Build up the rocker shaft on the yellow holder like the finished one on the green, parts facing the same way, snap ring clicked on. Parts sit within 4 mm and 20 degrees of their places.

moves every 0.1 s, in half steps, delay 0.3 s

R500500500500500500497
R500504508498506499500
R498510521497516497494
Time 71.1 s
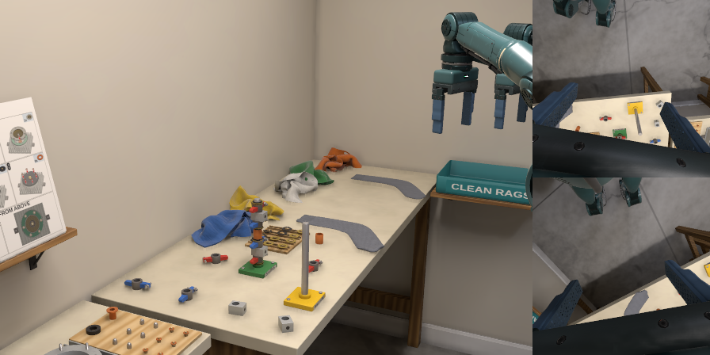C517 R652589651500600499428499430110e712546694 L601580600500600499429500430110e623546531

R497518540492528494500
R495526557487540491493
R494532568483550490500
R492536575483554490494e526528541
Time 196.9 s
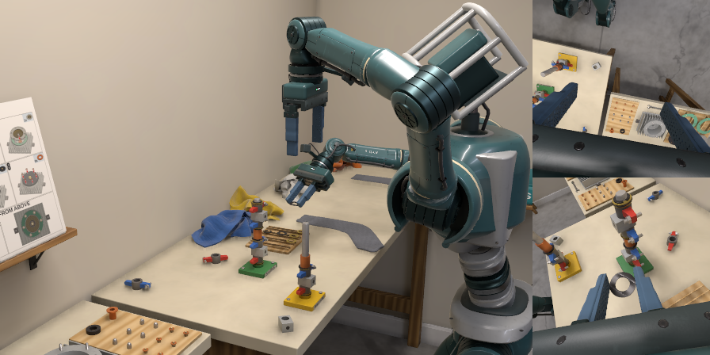C517 R518653685445557440426500568033e621632720 L517580557500600500455500411110e561546499

R510476381500482500500
R510480381500484500500
R510484389500484500500
R508486404500486500500e452498484
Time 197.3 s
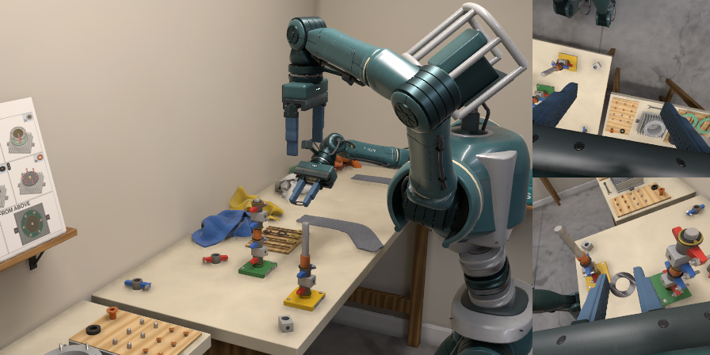C517 R520646660454558432417500556033e613633718 L517580557500600500455500411110e561546499

R507490428500490500500
R505492453498494501500
R502498479
hold
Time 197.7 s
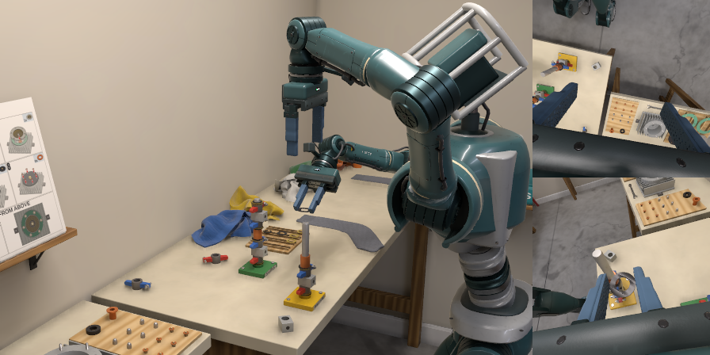C517 R522642638462558428411500546033e603633715 L517580557500600500455500411110e561546499

R500500500
hold
hold
hold
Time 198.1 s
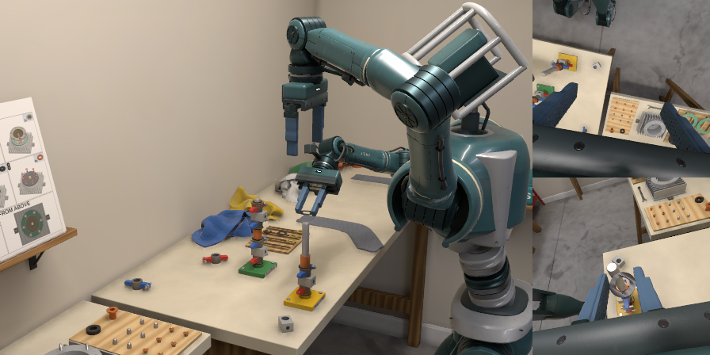C517 R523642633463557427411500545033e602633714 L517580557500600500455500411110e561546499

R499502488
R497502476
R496502464
R495502460
R497504466
R497504476
R499508490
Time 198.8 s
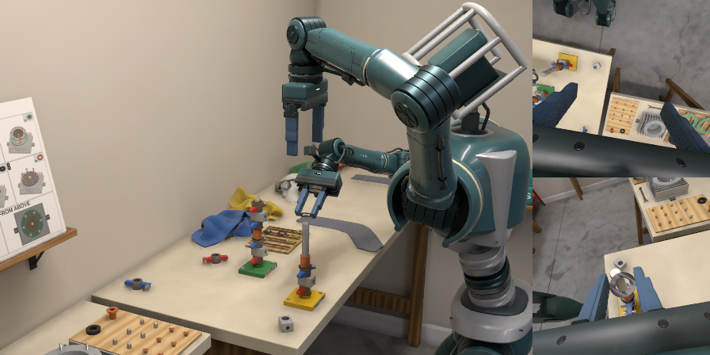C517 R522642628463557427411500545033e597634712 L517580557500600500455500411110e561546499

R499512498
R500514500
R500512500
R500508500
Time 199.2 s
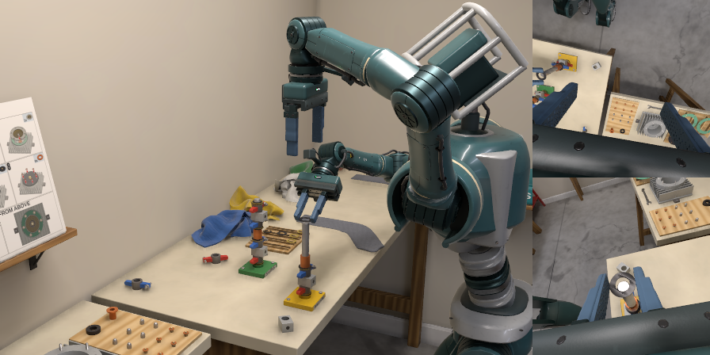C517 R522644624463557427411500545033e596635710 L517580557500600500455500411110e561546499

hold
hold
hold
R500516500
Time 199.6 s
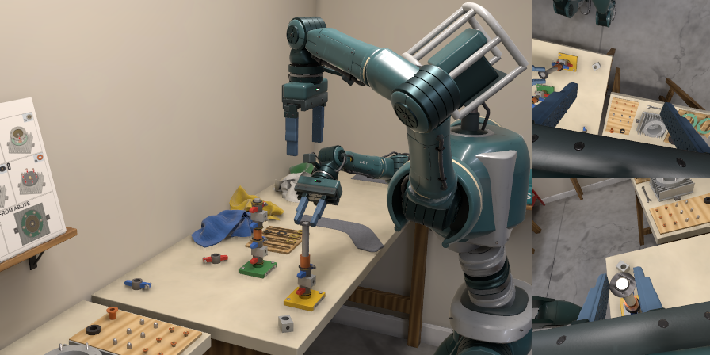C517 R522646624463557427411500545033e596636710 L517580557500600500455500411110e561546499

R500534500
R500554500
R498562501
R500562500
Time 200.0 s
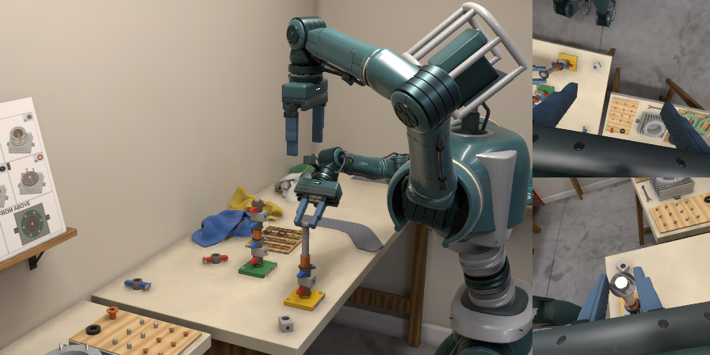C517 R522649624463557427411500545033e597637710 L517580557500600500455500411110e561546499

R500554500
R498540501
R498526501502500499512
R498514501
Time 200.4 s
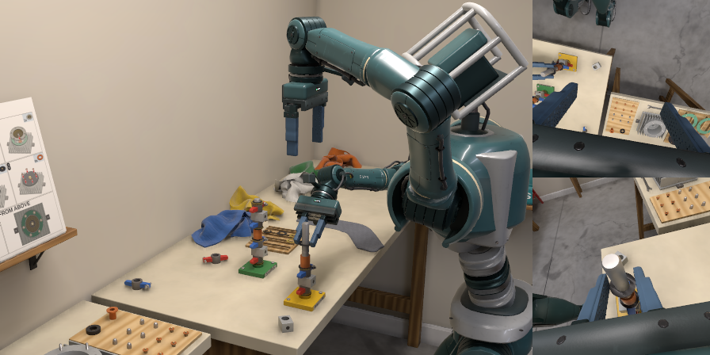C517 R522662623463557427411500545033e601643709 L517580557500600500455500411110e561546499

hold
hold
hold
hold
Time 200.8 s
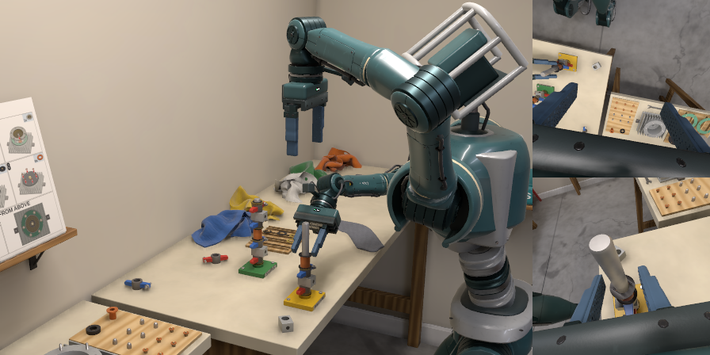C517 R522665624463558427411500545045e601644708 L517580557500600500455500411110e561546499

hold
R509486516
R518474534
R524468562500506500500
R523470583500514500500
R515486604500528500500
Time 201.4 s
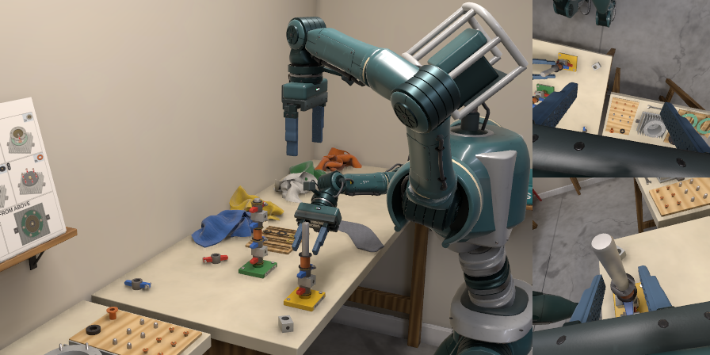C517 R523662627463558427411500545045e603642710 L517580557500600500455500411110e561546499

R504504617498538501497
R500516625498544501500
R498516627500546500500
R499516623500546500500
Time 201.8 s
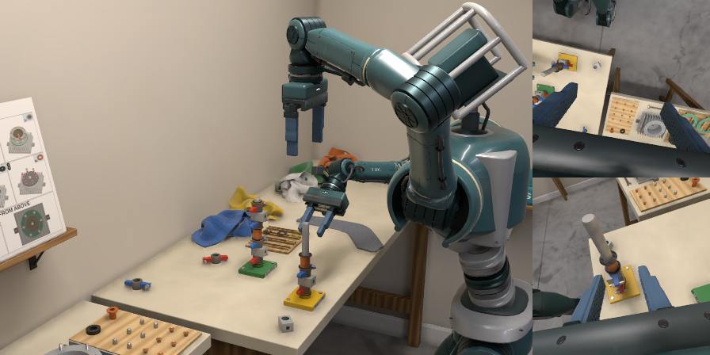C517 R526659648450557435420500561042e619637718 L517580557500600500455500411110e561546499

R499516623500546500500
R500516627500546500500e557466509
R500516625500546500497e545468506
R500516625500546500500
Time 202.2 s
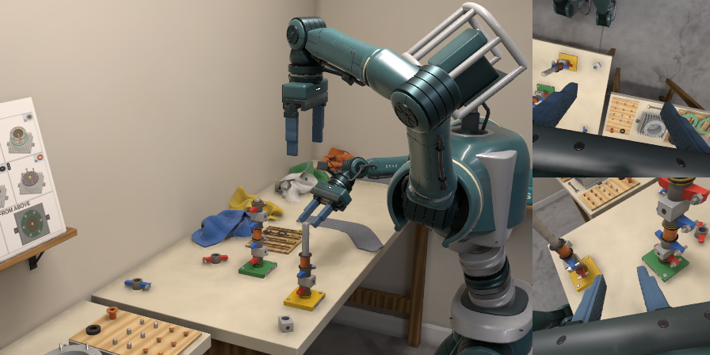C517 R526663674432557455445500583042e635631721 L517580557500600500455500411110e561546499

R500520625500546500500
R501530622500544500500
R501540620500540500500
R501552614500536500500
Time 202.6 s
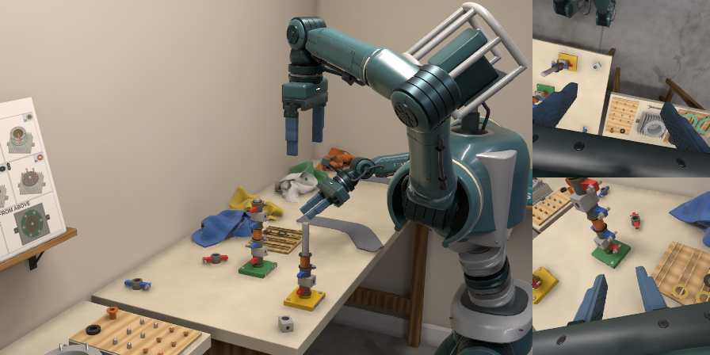C517 R526666700421557480475500597039e643626722 L517580557500600500455500411110e561546499

R501562606500534500500
R501568593500528500500
R502568581502524499500
R501552556502516499500
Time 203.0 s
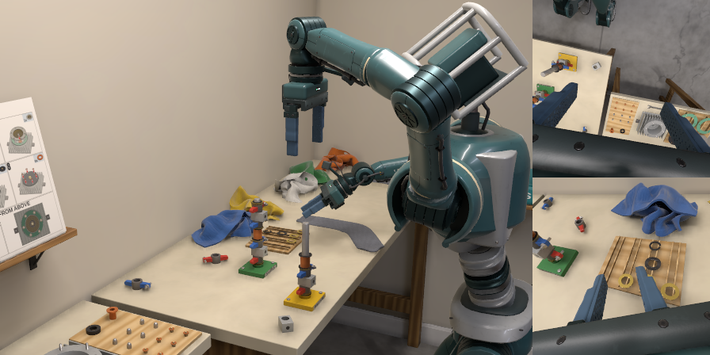C517 R526677724418557501502501600039e644629721 L517580557500600500455500411110e561546499

R500534535500510500500
R499516519
hold
R500500500
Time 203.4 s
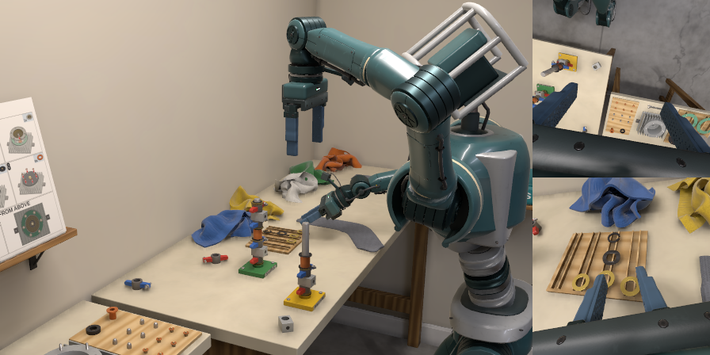C517 R527688737419557512514500599039e642634719 L517580557500600500455500411110e561546499

hold
R500502500
R494514500
R489526497
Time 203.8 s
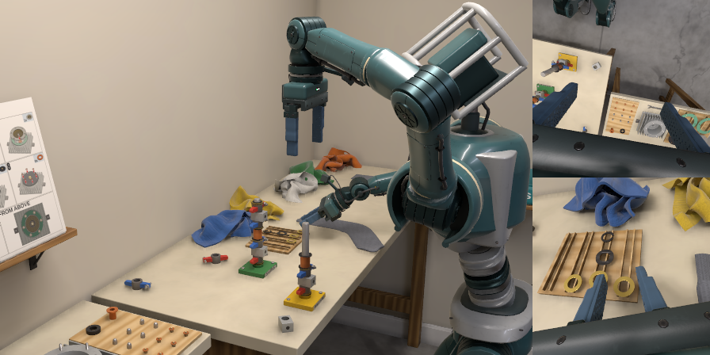C517 R527688738419557512515500599039e641634719 L517580557500600500455500411110e561546499

R489532497
R496528499
R500518500
R500506500e497498503
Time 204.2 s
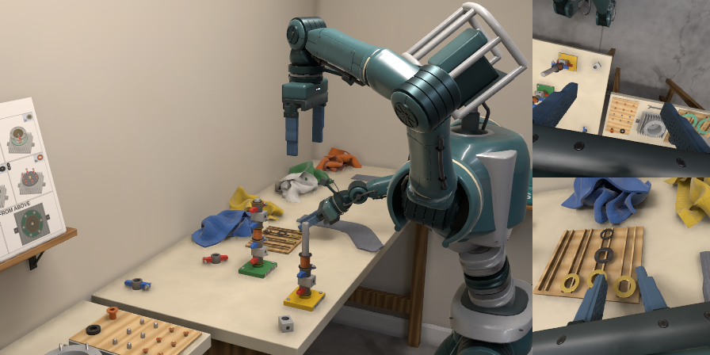C517 R525693738419557512515500599039e639637718 L517580557500600500455500411110e561546499

Re497496503
R500498500500500500489
hold
hold
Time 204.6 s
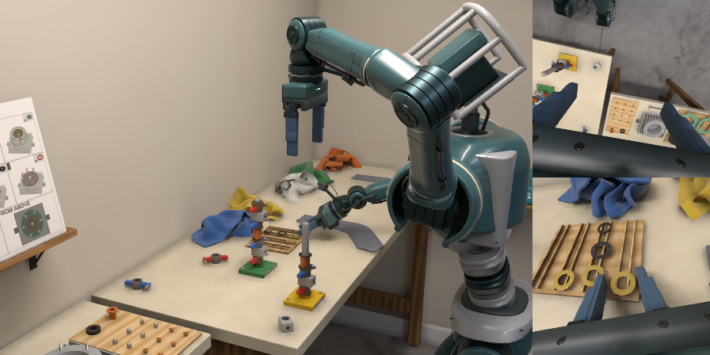C517 R525695738419557512515500599039e638638718 L517580557500600500455500411110e561546499

hold
R500498500
R500484500
R498470501
R498466501
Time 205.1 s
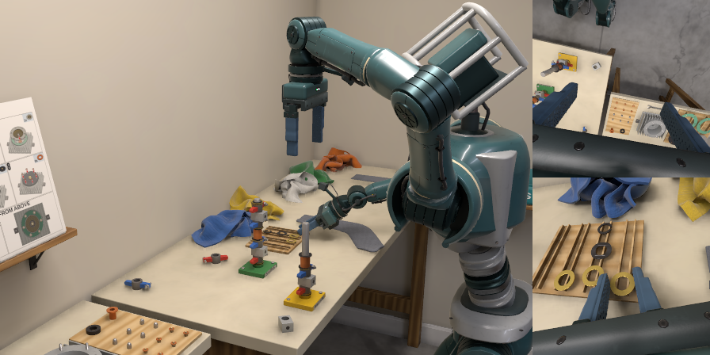C517 R525695738419557512515500599031e638638718 L517580557500600500455500411110e561546499

R500470500
R501482502
hold
hold
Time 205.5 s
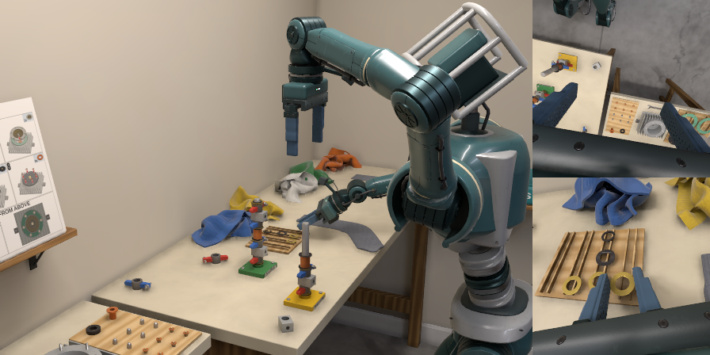C517 R525689738419557512515500599031e640635719 L517580557500600500455500411110e561546499

R500490484500494500500
R500476463500486500500
R498460442500474500500
R497448424500466500500
